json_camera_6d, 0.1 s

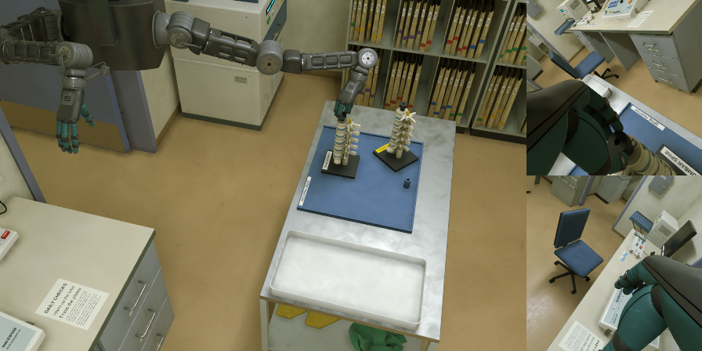R -513 -113 1522, 4 71 70, -21 69 -69, 96, tips 15 -12 123, 21 106 124, 4 106 125, -13 107 122. L 304 -236 2033, 2 69 72, 61 -58 54, 24, tips 14 -28 124, 24 -67 125, 6 -65 125, -10 -43 56. Base. Camera 1604, -2 -69 -72
{"right": {"position": [-0.513, -0.113, 1.522], "rotation": [0.977, 0.117, -0.177, -0.208, 0.693, -0.690], "gripper": 0.096, "thumb": [0.015, -0.012, 0.123], "index": [0.021, 0.106, 0.124], "middle": [0.004, 0.106, 0.125], "ring": [-0.013, 0.107, 0.122]}, "left": {"position": [0.304, -0.236, 2.033], "rotation": [-0.796, -0.427, 0.429, 0.605, -0.584, 0.541], "gripper": 0.024, "thumb": [0.014, -0.028, 0.124], "index": [0.024, -0.067, 0.125], "middle": [0.006, -0.065, 0.125], "ring": [-0.010, -0.043, 0.056]}, "base": [0.000, 0.000, 0.000]}

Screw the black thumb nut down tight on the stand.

{"right": {"position": [-0.513, -0.113, 1.523], "rotation": [0.977, 0.117, -0.177, -0.208, 0.693, -0.690], "gripper": 0.096, "thumb": [0.015, -0.012, 0.123], "index": [0.021, 0.106, 0.124], "middle": [0.004, 0.106, 0.125], "ring": [-0.013, 0.107, 0.122]}, "left": {"position": [0.303, -0.237, 2.032], "rotation": [-0.944, -0.226, 0.241, 0.330, -0.687, 0.648], "gripper": 0.030, "thumb": [0.014, -0.024, 0.124], "index": [0.023, -0.070, 0.125], "middle": [0.006, -0.068, 0.125], "ring": [-0.010, -0.041, 0.056]}, "base": [0.000, 0.000, 0.000]}
